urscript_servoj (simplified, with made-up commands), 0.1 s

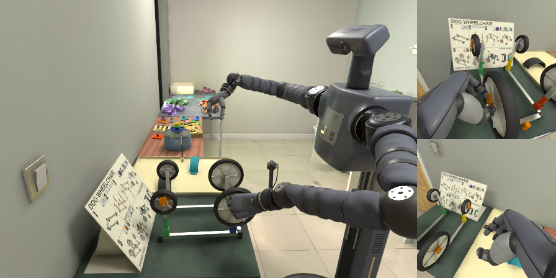R joints 66 82 -53 106 104 -59 26, 511 -330 1171, -5 50 -87, 100 9 0, 16, tips 15 25 125, 15 69 126, 6 43 74, -10 40 66, -22 39 60. L joints 74 65 -106 125 12 -27 121, 469 127 978, 5 -67 -74, -100 -4 -3, 7, tips 16 -31 124, 16 -62 125, 7 -45 63, -10 -43 56, -22 -42 51. Torso joints 776. Base. Camera 611 925 1523, -5 -94 -35, -100 5 1
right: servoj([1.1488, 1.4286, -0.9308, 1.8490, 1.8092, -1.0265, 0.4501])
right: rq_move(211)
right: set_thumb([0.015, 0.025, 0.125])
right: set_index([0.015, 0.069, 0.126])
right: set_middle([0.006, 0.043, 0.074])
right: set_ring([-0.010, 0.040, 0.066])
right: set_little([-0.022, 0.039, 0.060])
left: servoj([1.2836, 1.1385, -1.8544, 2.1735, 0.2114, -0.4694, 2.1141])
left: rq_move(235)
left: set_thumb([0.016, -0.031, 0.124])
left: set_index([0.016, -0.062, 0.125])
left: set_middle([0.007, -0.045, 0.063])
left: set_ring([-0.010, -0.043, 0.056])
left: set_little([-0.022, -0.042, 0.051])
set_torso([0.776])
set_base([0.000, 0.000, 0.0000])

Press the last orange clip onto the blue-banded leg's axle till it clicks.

right: servoj([1.1492, 1.4227, -0.9315, 1.8424, 1.8072, -1.0289, 0.4487])
right: set_middle([0.006, 0.043, 0.073])
right: set_little([-0.021, 0.039, 0.060])
left: servoj([1.2436, 1.1281, -1.8376, 2.1521, 0.1664, -0.4597, 2.1297])
left: rq_move(255)
left: set_thumb([0.019, -0.064, 0.109])
left: set_index([0.021, -0.030, 0.109])
left: set_ring([-0.010, -0.043, 0.055])
left: set_little([-0.021, -0.041, 0.051])
set_base([0.000, 0.000, -0.0001])
